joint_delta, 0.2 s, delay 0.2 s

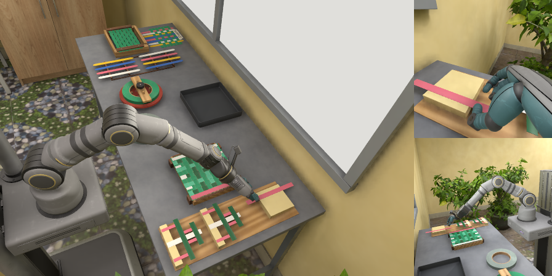R joints 18 50 5 84 86 -30 -11, 648 -217 58, 65 0 -76, 1 -100 0, 14, tips 14 21 90, 14 58 91, 5 37 62. Torso joints 523. Base. Camera 192 -639 945, 34 59 -73, 90 -44 7

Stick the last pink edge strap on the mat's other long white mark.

R508562499428508508478501t500500500i500500500m500500500 B500500500
